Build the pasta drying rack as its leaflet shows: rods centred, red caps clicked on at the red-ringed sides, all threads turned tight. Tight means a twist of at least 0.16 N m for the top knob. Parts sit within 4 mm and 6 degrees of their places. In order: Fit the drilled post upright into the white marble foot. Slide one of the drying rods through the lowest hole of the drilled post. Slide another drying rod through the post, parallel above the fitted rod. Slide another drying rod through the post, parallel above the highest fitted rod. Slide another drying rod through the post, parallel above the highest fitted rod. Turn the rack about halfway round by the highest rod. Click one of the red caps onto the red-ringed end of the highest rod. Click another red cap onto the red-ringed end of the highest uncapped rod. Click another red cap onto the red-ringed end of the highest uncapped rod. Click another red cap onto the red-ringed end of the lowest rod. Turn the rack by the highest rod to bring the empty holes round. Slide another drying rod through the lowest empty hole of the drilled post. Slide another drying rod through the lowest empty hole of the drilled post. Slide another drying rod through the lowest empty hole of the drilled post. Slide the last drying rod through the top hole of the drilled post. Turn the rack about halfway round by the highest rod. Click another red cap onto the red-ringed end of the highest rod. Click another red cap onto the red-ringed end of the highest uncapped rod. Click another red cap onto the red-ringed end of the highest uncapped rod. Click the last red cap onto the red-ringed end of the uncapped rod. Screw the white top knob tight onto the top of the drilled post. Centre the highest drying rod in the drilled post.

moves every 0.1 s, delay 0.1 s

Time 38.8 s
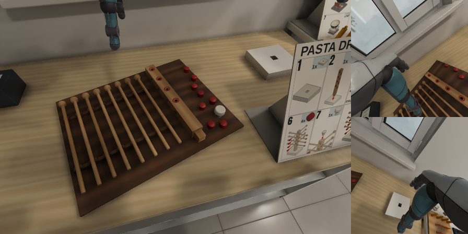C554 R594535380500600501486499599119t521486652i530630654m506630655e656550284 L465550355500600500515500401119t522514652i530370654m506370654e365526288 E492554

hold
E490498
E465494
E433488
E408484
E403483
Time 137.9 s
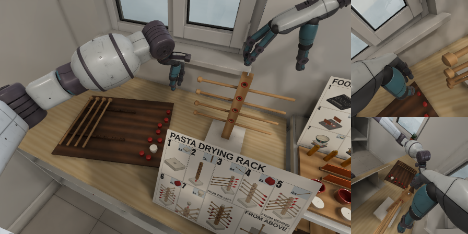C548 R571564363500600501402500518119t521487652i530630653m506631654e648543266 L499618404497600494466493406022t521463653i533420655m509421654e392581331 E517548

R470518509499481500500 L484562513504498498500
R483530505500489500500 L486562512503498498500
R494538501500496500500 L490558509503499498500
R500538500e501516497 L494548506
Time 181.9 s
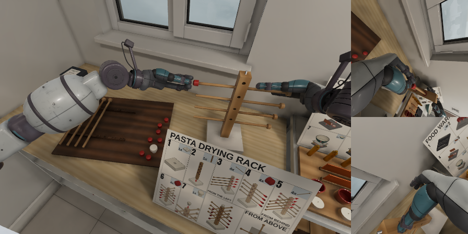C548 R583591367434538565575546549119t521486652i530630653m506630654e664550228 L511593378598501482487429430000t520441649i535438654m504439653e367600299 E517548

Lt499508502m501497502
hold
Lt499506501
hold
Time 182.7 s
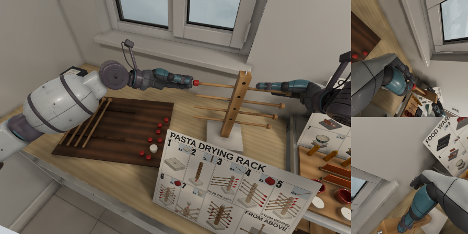C548 R583591367434538565575546549119t521486652i530630653m506630654e664550228 L511593378598501482487429430000t520446650i534438654m506437654e367600299 E517548

Lt502490496i498505498m501505497
Lt501499499i499503499m503499500
Lt499506501i501500500m502496501
Lt499507502i501499501m501496502
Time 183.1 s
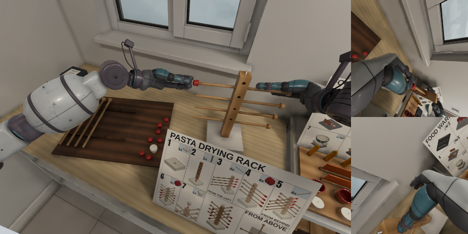C548 R583591367434538565575546549119t521486652i530630653m506630654e664550228 L511593378598501482487429430000t521444649i534436654m506439653e367600299 E517548

Lm500497502
R504501499 L492500502501501501500t499507501i500498500m500496501
R511502499500499500500e502495492 L480500505502501503500t499511501i500493500m500491501
R512508498e502497491 L475500509505503509500t500514501i501487500m501486500
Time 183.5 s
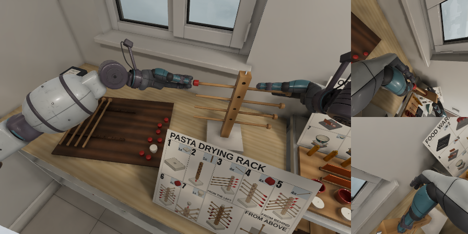C548 R584591367434538565574546549119t521486652i530630653m506630654e664549227 L509594379598502481488430430000t521450651i535435655m507435655e367600299 E517548

R507516499e501503495 L480501511510507517500t500513502i501485501m501486501
R502525499e500510499 L488504512514510523500i499491500m501492500
R501526501e499511502 L491507514515511525500
R501525501e499510502 L493512513515511525500t501501500i498500499
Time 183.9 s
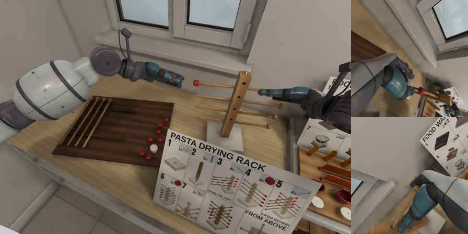C548 R587598367434538564574546549119t521486652i530630653m506630654e664550226 L502596383593527474496439421023t520464653i535420655m508420655e364592302 E517548

R499522500e498510503 L492516511516510525500t501500500
R496515500e498508503 L493520510516510526500
R492508500e498505505 L493525510516510526500t500499501m501501500
R491502502e498505506 L494531510516511526500m501501499
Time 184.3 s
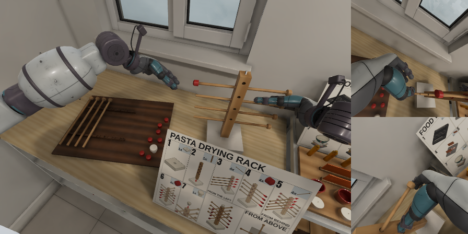C548 R586606367434538565574546549119t521486652i530630653m506630654e664554227 L498604387572563471502457410023t521464653i534421655m508420655e368587310 E517548

R490502502e498507506 L494538510516511526500
R490500502e498509505 L495541510516510525500
R490499502e497509506 L495546509516510525500
R492499501e498508504 L495553508516510525500
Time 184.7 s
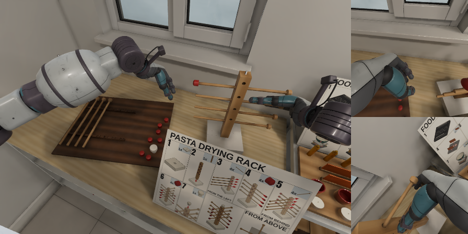C548 R582606368434538565574546549119t521486652i530630653m506630654e663557229 L493620392542588480499478402022t521463654i534421655m509421654e373586316 E517548

L495557508516510525500
L496559507514509523500
L497556505512508520500e515515502
L498546503509505513500e511512500
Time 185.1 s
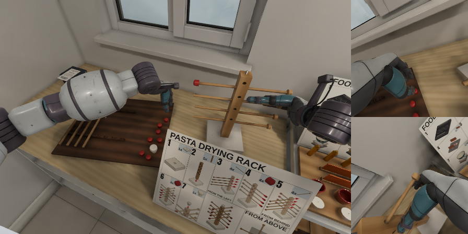C548 R580606368434538565574546549119t521486652i530630653m506630654e662559230 L490643396509600495490496401022t521463654i534421655m509421654e379590318 E517548

L499533501505503506500
L499520500
L500509500500500500500
hold
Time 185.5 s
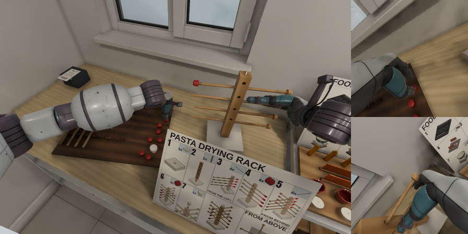C548 R580606368434538565574546549119t521486652i530630653m506630654e662559230 L489655397500600501486501401022t521463654i534421655m509421654e382595318 E517548

hold
hold
hold
hold
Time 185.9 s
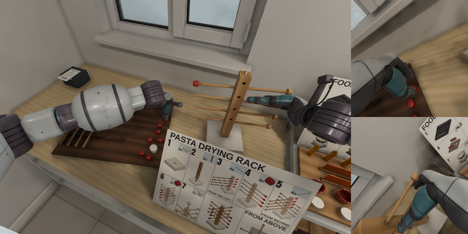C548 R580606368434538565574546549119t521486652i530630653m506630654e662559230 L489655397500600501486501401022t521463654i534421655m509421654e382595318 E517548

hold
hold
hold
hold
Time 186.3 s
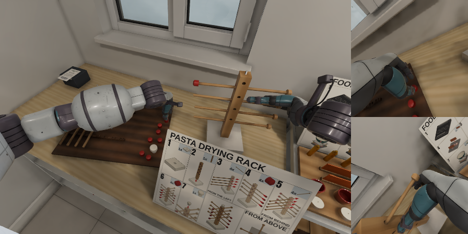C548 R580606368434538565574546549119t521486652i530630653m506630654e662559230 L489655397500600501486501401022t521463654i534421655m509421654e382595318 E517548

hold
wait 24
L498510499
L497519498499500500500
L497524498
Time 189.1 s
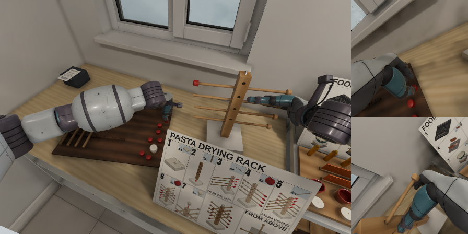C548 R580606368434538565574546549119t521486652i530630653m506630654e662559230 L489658397500600501486501401022t521463654i534421655m509421654e382595317 E517548

L499519500
R500500500 L500511500
hold
hold
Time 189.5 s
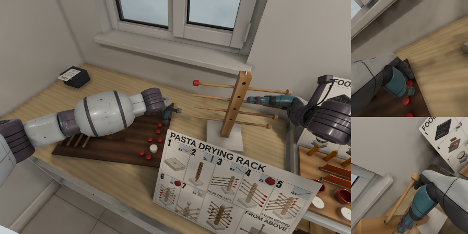C548 R580606368434538565574546549119t521486652i530630653m506630654e662559230 L488664396500600500486500401022t521463654i534421655m509421654e383598316 E517548

Lt500497500i500502500m500501500
Lt500494500i500505500m500504500
Li500505500
Lt500494500i500505500m500504501
Lt500498499i500501500m500501500
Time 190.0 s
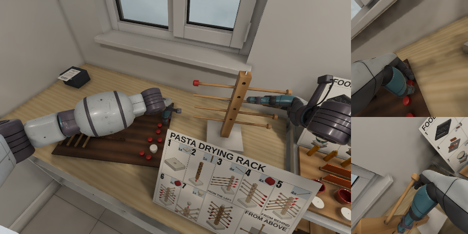C548 R580606368434538565574546549119t521486652i530630653m506630654e662559230 L488664396500600500486500401015t521460654i534424655m509424654e383598316 E517548

Lt501494498i499502499m500502499
L500501500t501490496i499504498m500503497
Lt501488496i499505498m500504497
Lt501489497
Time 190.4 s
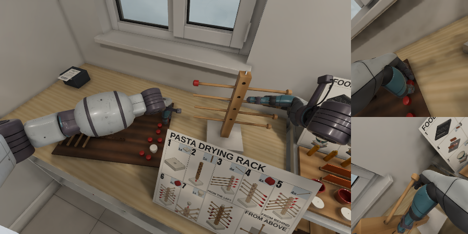C548 R580606368434538565574546549119t521486652i530630653m506630654e662559230 L488664396500600500486500401013t521458653i534425655m509424654e383598316 E517548

Lm500505499
hold
hold
hold
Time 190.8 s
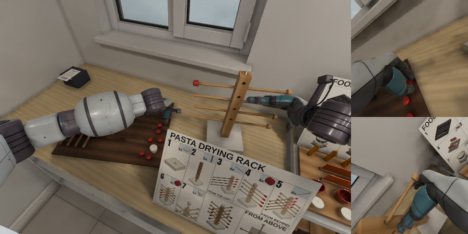C548 R580606368434538565574546549119t521486652i530630653m506630654e662559230 L488664396500600500486500401012t521457653i534425654m509424654e383598316 E517548

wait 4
L500486500500499500500
L500470499499499499500e495487505
L501453498495496492500e490481505
L503448495490494485500e485481501
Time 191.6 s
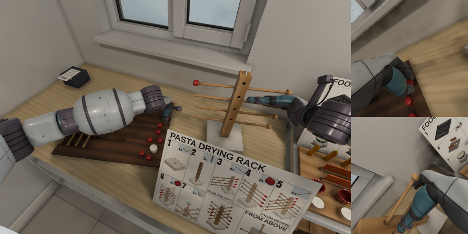C548 R580606368434538565574546549119t521486652i530630653m506630654e662559230 L488659396500600500487500401012t521457653i534425654m509424654e382596316 E517548

L503449493487492480500e483484497
L504452492486491477500
L504456492485490476500
L504460492484490475500
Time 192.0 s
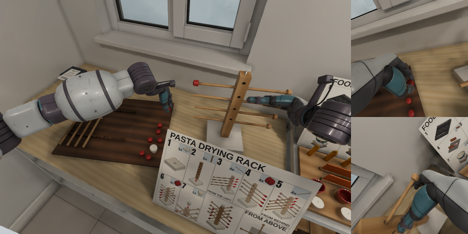C548 R580606368434538565574546549119t521486652i530630653m506630654e662559230 L491639393525596486496487401012t521457653i534425654m509424654e376590316 E517548

L504464492484490475500
L505469491484490476500
L505472491485490476500e485499486
L506476491485490476500e485501485
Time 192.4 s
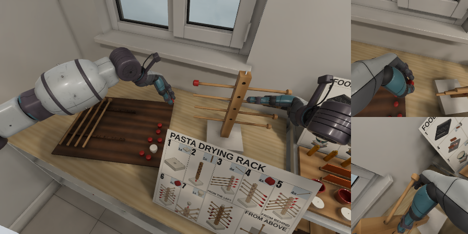C548 R580606368434538565574546549119t521486652i530630653m506630654e662559230 L494623389557578474502467406012t521457653i534425654m509424654e370588311 E517548

L505479491485490475500
L506483490485490475500
L506487489485490476500t501491497m499506497
L507491489485490476500
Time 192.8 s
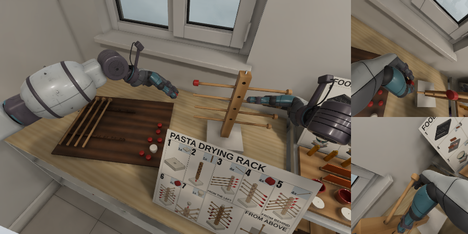C548 R580606368434538565574546549119t521486652i530630653m506630654e662559230 L498613385583548471500448415012t521457653i534425654m509424654e365590305 E517548

L508495489485490476500
L509498490486490477500
L514499490489492482500
L519499491492495487500
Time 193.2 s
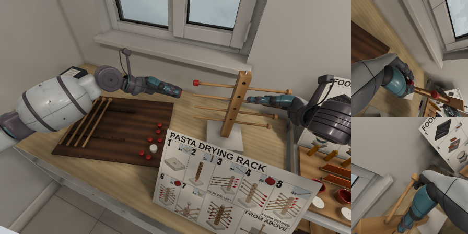C548 R580606368434538565574546549119t521486652i530630653m506630654e662559230 L502608381596514477492433426012t521458653i534425654m509425654e362596297 E517548

L521499493496498493500
L518501496e509507504
L511500499
hold
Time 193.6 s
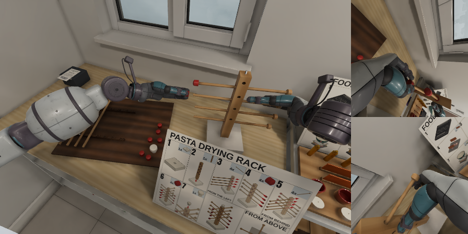C548 R580606368434538565574546549119t521486652i530630653m506630654e662559230 L509607378598500481487429431012t521458653i534425654m509425654e365602295 E517548

hold
hold
hold
hold
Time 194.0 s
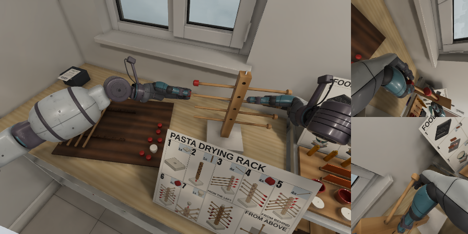C548 R580606368434538565574546549119t521486652i530630653m506630654e662559230 L510608378598501481487429431012t521458653i534425654m509425654e366602296 E517548

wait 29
Lt500491498i499506498m500505498
hold
hold
hold
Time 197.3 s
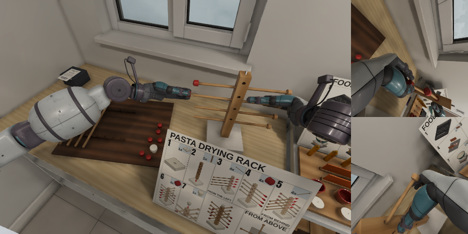C548 R580606368434538565574546549119t521486652i530630653m506630654e662559230 L510608378598501481487429431012t521458653i534426654m509425654e366602296 E517548

hold
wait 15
R499500500 L504499496500497500500
R498500501 L507498493500495500500
L510499493
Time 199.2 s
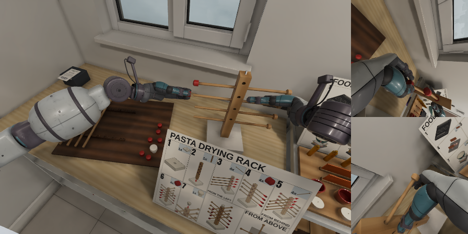C548 R580606368434538565574546549119t521486652i530630653m506630654e662559230 L510608378598501482488429431012t521458653i534426654m509425654e366602296 E517548

L509501497500499499500
L508504501499501497500
L506505503499502497500
hold
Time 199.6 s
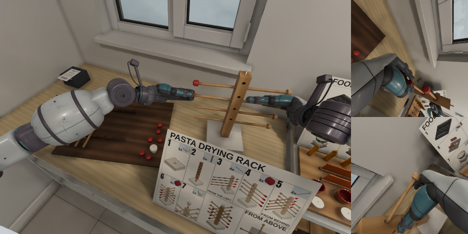C548 R580606368434538565574546549119t521486652i530630653m506630654e662559230 L514608377599499485489429431012t521458653i534426654m509425654e367604296 E517548

hold
L500500499
hold
hold
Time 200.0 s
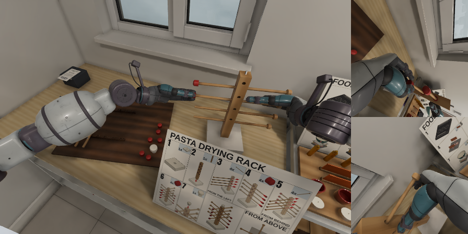C548 R580606368434538565574546549119t521486652i530630653m506630654e662559230 L515608377599498484487429431012t521458653i534426654m509425654e368605296 E517548

hold
hold
Lt502490497
hold
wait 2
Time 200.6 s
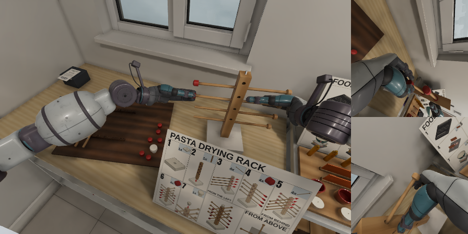C548 R580606368434538565574546549119t521486652i530630653m506630654e662559230 L515609377599498484487429431012t521458653i534426654m509425654e368605296 E517548

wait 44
Lt500493498i499503499m500504498
Lt500498500i500501500m500501500
Lt500501500i500499500m500499500
hold
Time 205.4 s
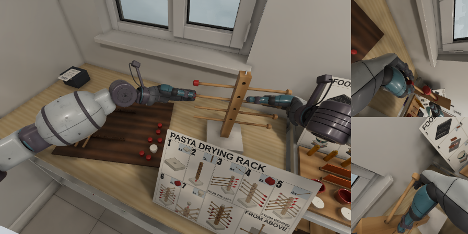C548 R580606368434538565574546549119t521486652i530630653m506630654e662559230 L515609377599498484487429431014t521459653i534425654m509425654e368605296 E517548

Li500499500m500499500
Lt500501500i500499500m500499500
Lt500503500i500497500m500497500
Li500497500m500497500
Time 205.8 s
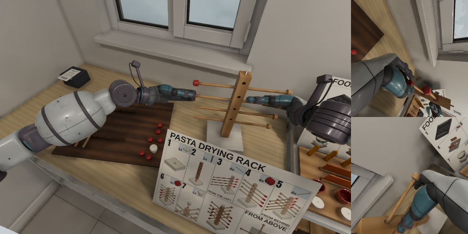C548 R580606368434538565574546549119t521486652i530630653m506630654e662559230 L515609377599498484487429431016t521460653i534424654m509423654e368605296 E517548

hold
hold
L499500500t501501500
L495500501
L490500502
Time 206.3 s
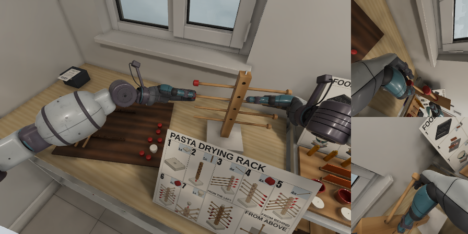C548 R580606368434538565574546549119t521486652i530630653m506630654e662559230 L515609377599498484487429431022t521463653i534421654m509420654e368605296 E517548

L488499503501501502500
L489499502501501503500
hold
hold
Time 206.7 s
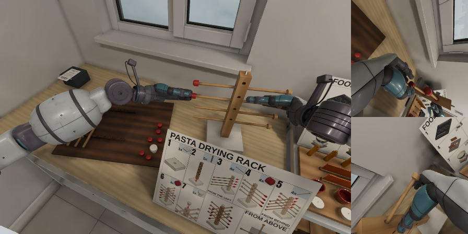C548 R580606368434538565574546549119t521486652i530630653m506630654e662559230 L511608378599500483488429431022t522463653i534421654m509420654e366602296 E517548

L500500500
Lt500496500i499503500m500502500
R500500500 Lt500495500i499504500m500504500
Lt500495500i500504500
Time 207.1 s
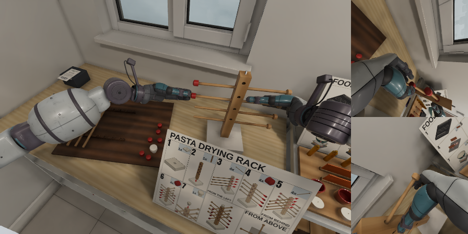C548 R580606368434538565574546549119t521486652i530630653m506630654e662559230 L510608378599500483488429431020t522462653i534422654m509421654e365602295 E517548

Lt500495500i500504500m500504500
Lt500496500i500504500m500504500
Lt500496500i500504500m500504500
Lt500496500i500505500m500504500
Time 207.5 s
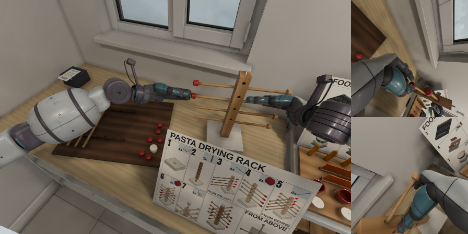C548 R580606368434538565574546549119t521486652i530630653m506630654e662559230 L510608378599500483488429431009t522456653i534427654m509426654e365602295 E517548

Lt499496500i500505500m500504500
Lt499496500i500505500m500504500
Lt500495500i500505500m500504500
Lt500496500m500504500
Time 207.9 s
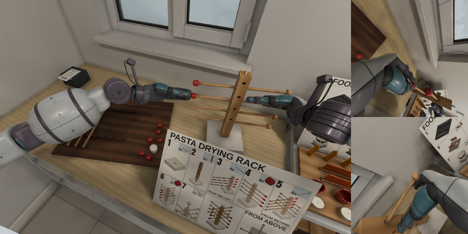C548 R580606368434538565574546549119t521486652i530630653m506630654e662559230 L510608378599500483488429431000t521452653i534433655m509431654e365602295 E517548

Lt500499500i500501500m500499500
Lt501492498i499504499m500503499
Lt502483494i498509497m499508497
Lt503473488i497514494m499513494
Lt502484494i498509497m499507497
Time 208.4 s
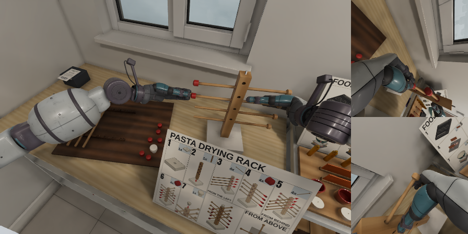C548 R580606368434538565574546549119t521486652i530630653m506630654e662559230 L510608378599500483488429431000t521446653i534436655m509435654e365602295 E517548

Lt501492497i498505498m500503499
Lt500498499i499501499m499500500
Lt500501500i500500499m500498501
hold
Lt500499499i500501500m500499500
Lt500498499m500501500
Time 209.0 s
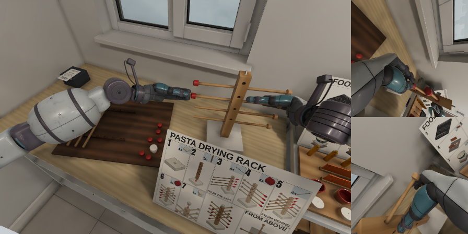C548 R580606368434538565574546549119t521486652i530630653m506630654e662559230 L510608378599500483488429431000t521447652i535435655m508434654e365602295 E517548

hold
hold
hold
Lt500497500i499502499
Lt500498500
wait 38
L502500500
L504500499
L505500499
L505500499
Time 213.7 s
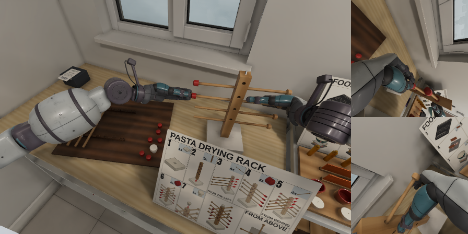C548 R580606368434538565574546549119t521486652i530630653m506630654e662559230 L511608378599500483488429431000t521447653i534435654m508435654e366602296 E517548

R497500500 L506500498
R494500501 L508500497
R491500501 L509500497
R489500502e497509505 L511500497t502487496i498507498m500503499
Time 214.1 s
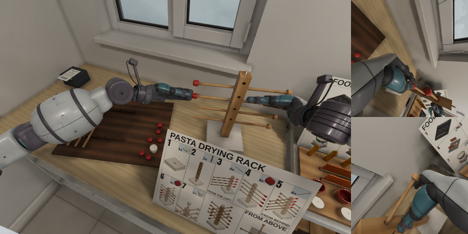C548 R580606368434538565574546549119t521486652i530630653m506632654e662559230 L512608378599501483488429430000t521448653i534436654m508437653e367603296 E517548

R487500502m500496502e496512506 L513500496t503477491i497511496m500507497
R486500502m500494502e496513507 L514500495t504472487i496514494m499509495
Rm501491503 Lt503474488m499509496e506503505
Rm501489504 Lt502479491i497512495m499506498
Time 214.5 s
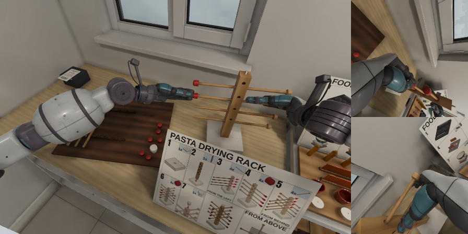C548 R580606368435539565575545549119t521486652i530630653m505637652e662561230 L513608378599501483489429430000t522445652i534436655m508438651e367603297 E517548

Rm500488504 Lt502485494i498510496m500504499
Rm500487504 L512501496499501500500t501489496i498508497m501502500
Rm500486504 Lt501494498i498505498m501500501
Rm500486504 Lt500498500i498504499m501499502
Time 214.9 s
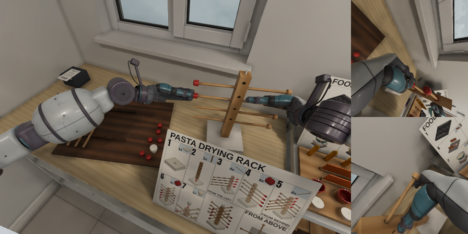C548 R580606368435539565575545549119t521486652i530630653m506635653e662562230 L513608377599501483489429431000t522444652i535436655m508438652e367602297 E517548

L513500495
Rm500487503
hold
hold
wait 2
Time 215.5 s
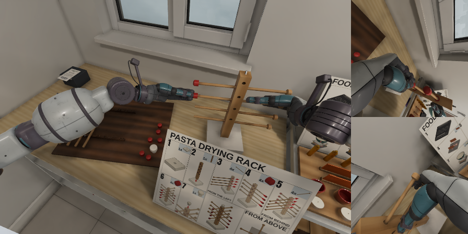C548 R580606368435539565575545549119t521486652i530630653m506630654e662562230 L513608377599501483489429431000t523445652i534435655m508438652e367602297 E517548

hold
hold
Rm500489503
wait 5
R488499502 L510500497
R492499501 L506500498
R496500501 L504500499
R500501501m500493502 L501499500t499496499m500499501
R504500500m500496501 L498499501t500495498
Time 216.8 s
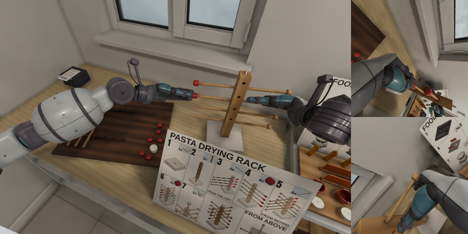C548 R580606368434539564574545549119t521486652i530630653m506624656e662561229 L513609378598501483488429431000t522445653i534435655m508438653e367602297 E517548

R508500499m500499500 L495499501t500494498i498506498
R507500499m500503499 L495500501t500498499i499502499
Rm500507498 Lt500497499i499503499
Rm500508498 Lt500496499
